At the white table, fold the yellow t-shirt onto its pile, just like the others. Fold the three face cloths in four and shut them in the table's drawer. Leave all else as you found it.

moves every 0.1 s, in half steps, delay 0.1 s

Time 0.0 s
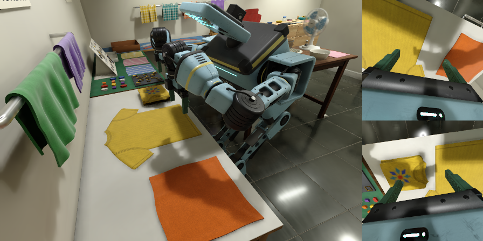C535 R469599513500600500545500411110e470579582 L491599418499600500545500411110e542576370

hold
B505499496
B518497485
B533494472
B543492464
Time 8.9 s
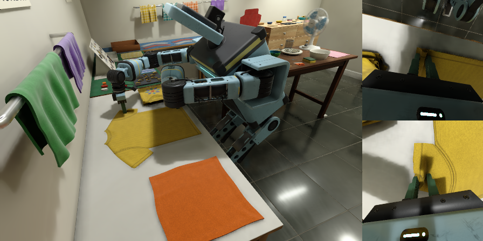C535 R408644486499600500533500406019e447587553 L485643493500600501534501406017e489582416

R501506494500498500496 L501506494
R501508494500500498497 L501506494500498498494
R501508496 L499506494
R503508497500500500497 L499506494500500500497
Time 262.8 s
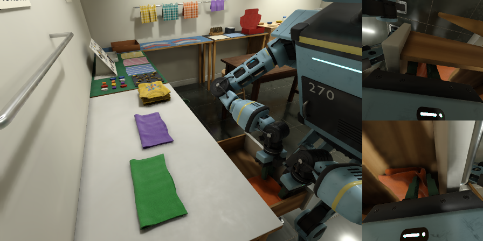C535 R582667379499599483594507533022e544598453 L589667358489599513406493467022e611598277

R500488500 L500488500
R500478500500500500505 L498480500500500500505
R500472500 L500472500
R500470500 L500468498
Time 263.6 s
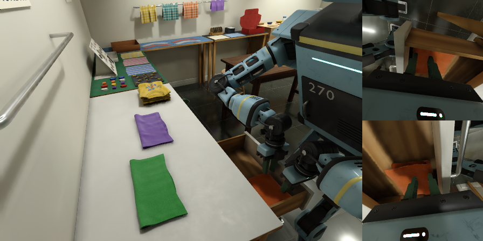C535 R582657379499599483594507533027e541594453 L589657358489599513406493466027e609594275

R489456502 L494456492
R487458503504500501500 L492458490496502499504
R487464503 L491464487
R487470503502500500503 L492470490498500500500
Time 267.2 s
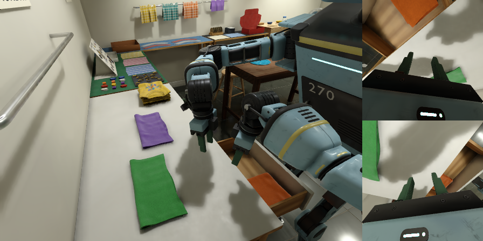C535 R516618377511599494551500586046e529562456 L539619363485599509452501412048e584574289

R449504498500474500500 L454504520500474502500
R451506497500474500505 L454506520500474502500
R453508497500474500500 L456508520500476500500
R457510498500474500500 L458510519500476500504
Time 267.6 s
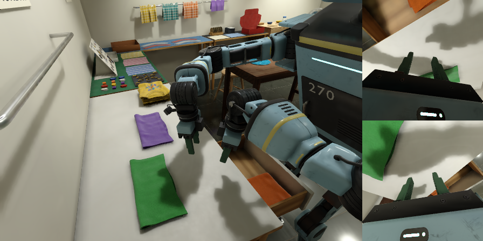C535 R505619376513599496533500594051e528562450 L529620367483598505470500405048e580574298

R459512498500476500500 L460512519501478502500
R462514497500478502500 L462514520501478502497
R464516497500478502500 L465514518500478502500
R465516500500478500503 L467516519500480500500
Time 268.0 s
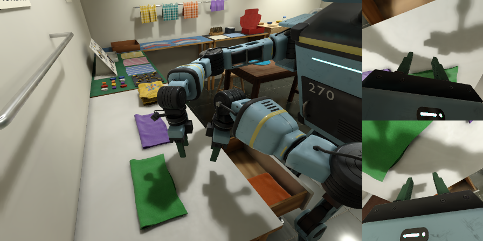C535 R496622376513599498516500599051e528562444 L520622371482598503486500401049e577574307

R469516499500480500500 L467516517500482500500
R472516497500480500496 L470516515500482502500
R474516498500482500500 L472516516500482502500
R476516498498482500500 L473516516500482502505
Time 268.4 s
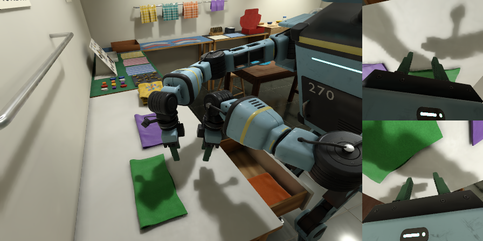C535 R489625375514599500500500600050e529563437 L514626375482598500500500400049e575574316

R476518498498482501500 L473516516500484500500
R478518499500484502500 L473516516500484500500
R480518499502484500500 L476516515500484502497
R482516500500484500500 L478514513501486502500
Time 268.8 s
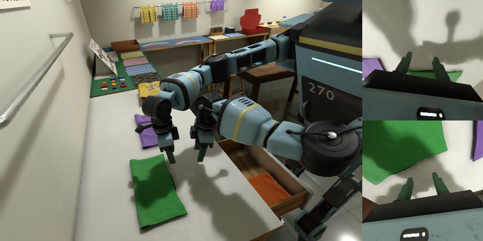C535 R484630375514599502486500599050e531564428 L507630379482598497514500401053e574574327

L486510509502490500500
R496502499 L495502503500496500500
hold
L500500500
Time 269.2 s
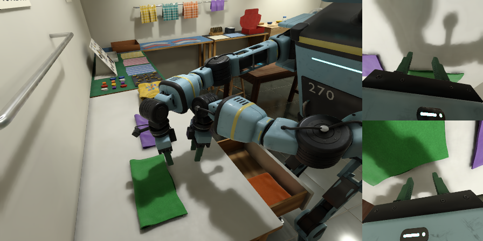C535 R483631375514599502482500598050e532565425 L506631380482598497519500402051e574574330

hold
hold
L500500500
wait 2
B504498503
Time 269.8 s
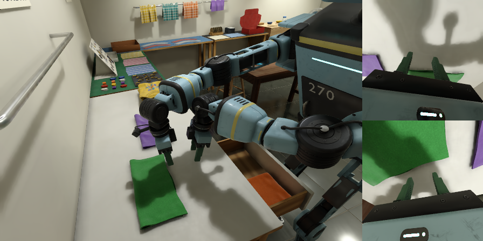C535 R483631375514599502482500598050e532565425 L506631380481598497519500402051e574574330

B515494513
B530489525
B543484535
B549482539
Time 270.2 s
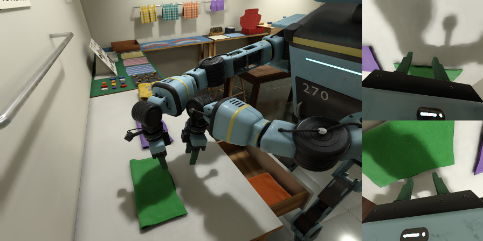C535 R475630367513599503477500597050e524564421 L498630373481598496524500403051e570574328

B546482538
B537486531
B522491519
hold
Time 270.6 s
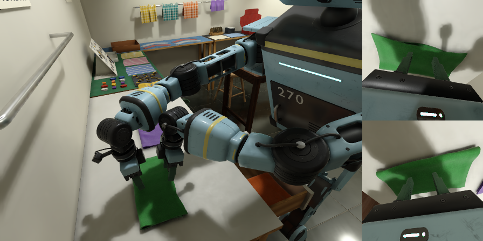C535 R458631350514599504467500594050e501565407 L480631357482598494533500406051e556574320

hold
hold
R500500500
hold
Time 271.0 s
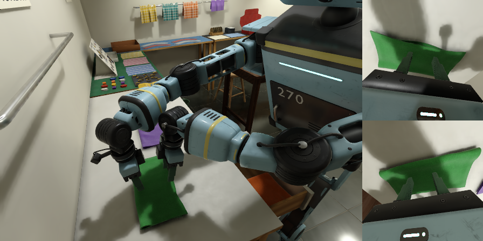C535 R459630349513599504467500594050e499564406 L481631358482598494534500406051e555574319

hold
hold
hold
hold
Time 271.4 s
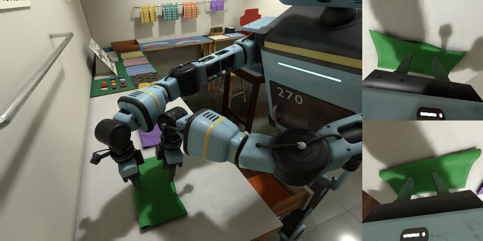C535 R459631349513599504467500594050e499565406 L481631357482598494534500406051e555574319

R498510500 L498510500
R498518501500502500500 L496518499500502500500
R500524502 L496524499
R497526503500502500500 L496526499500502500500
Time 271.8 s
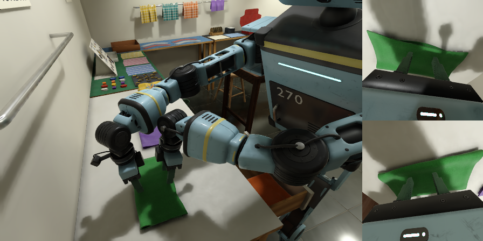C535 R458633349513599504468500595050e500565405 L480633357482598494533500406051e556575320

R497528503500502500500 L494530499500504500500
R498528501 L494528499
R498526500500502500500 L496524499500502500500
R498520501 L496520499
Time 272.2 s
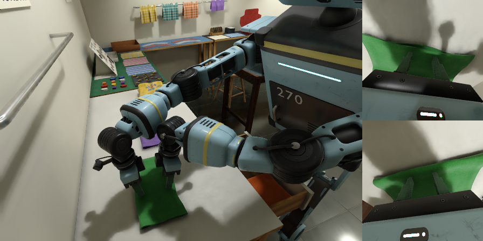C535 R458640350514599504469501595050e502569402 L479640357482598494531500405051e556577323

R500510502 L498512500
R500504500
L500502500
hold
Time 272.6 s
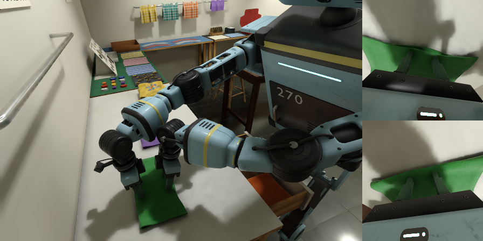C535 R458641350514599504469501595050e503569402 L479641357482598494531500405051e556578324

hold
hold
R500504502501502502500 L498504500500502500500
R500508502 L498506500
R502510500
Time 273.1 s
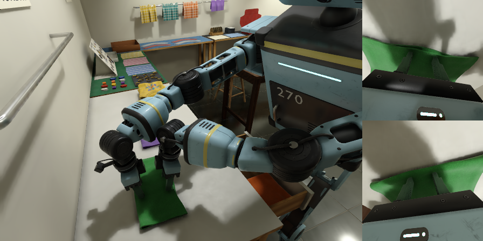C535 R458642350513599504470500595049e503570402 L478642357482598494530500405051e556578324

R502510500 L498506500
L498508500
R502508500
hold
R502508500500500498493 L498506500500500500490
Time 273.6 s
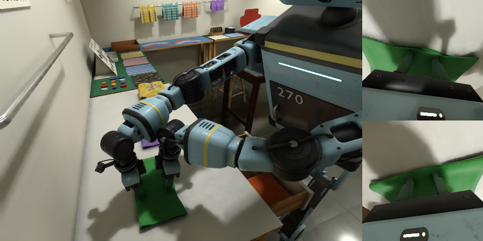C535 R458642350512599504470500595049e503570402 L478642357482598494530500405051e556578324

L498508500500500502490
hold
L500506498500500500504
R502508500500500500493 L500508500500500498496
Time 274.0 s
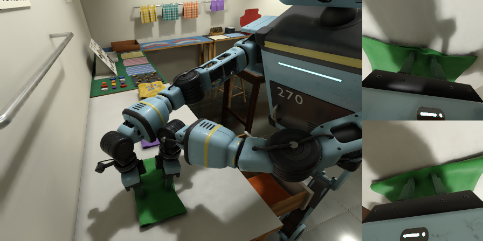C535 R458642350512599504470500595043e503570402 L478642357481598494530500405041e556578324

hold
hold
hold
R502510500500500498494 L499508498500500500492
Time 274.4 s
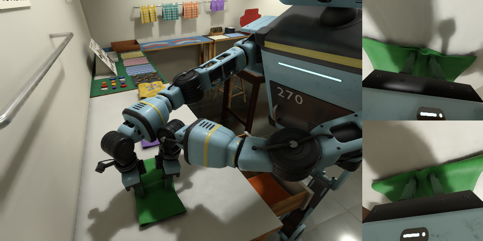C535 R458642350512599504470500595036e502570403 L478642357482598494530500404037e556578324

hold
R500508500
hold
R502510500500498498493 L500508498500498500494
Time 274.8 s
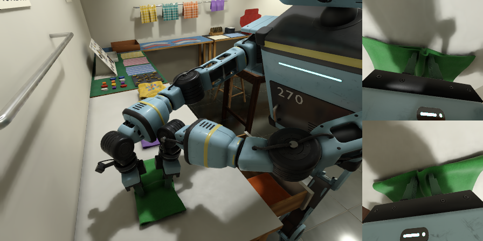C535 R458642350512599504470500596030e503570402 L478642357481598494529500404030e556578324

hold
R501508502500500500493 L500508498500500500492
hold
R500510502500500498492 L499508498500500498494
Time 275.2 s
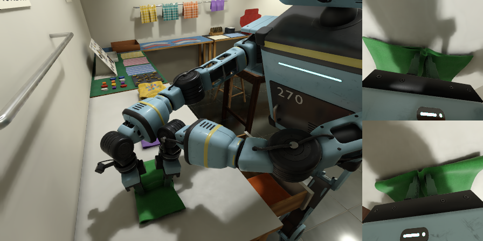C535 R458642350512599504470500595018e502570403 L478642357481598494530500405017e556578324

hold
R502508500502500500494 L500510498500500500494
hold
R500510502500500498495 L501508496499500498495
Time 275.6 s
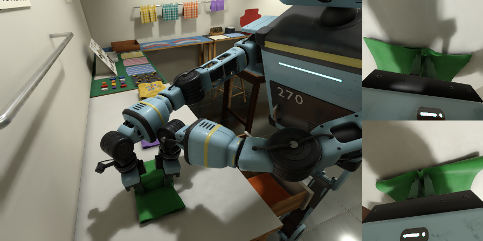C535 R458642350512599504470499595010e503570402 L478642357481598495529501404011e556578324

R500510502500500498495 L501508496499498498495
R500510502500500500495 L499510496500498500495
hold
R500508502
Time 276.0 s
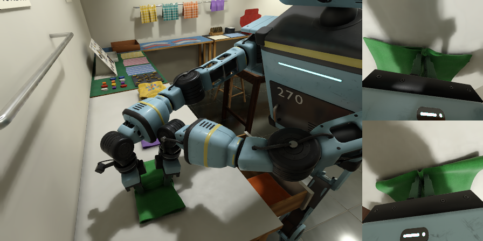C535 R458642350512599504470500595009e503570402 L478642357481598494530500405010e556578324

hold
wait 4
R498502500 L498502500500500500500
hold
hold
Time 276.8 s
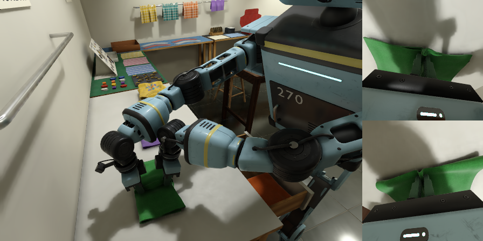C535 R458642350512599504470500595009e503570402 L478641357481598495530501405009e556578324

hold
hold
R500502500 L500502498
R500494500 L500496498
R500486502500498498500 L500488498500498502500
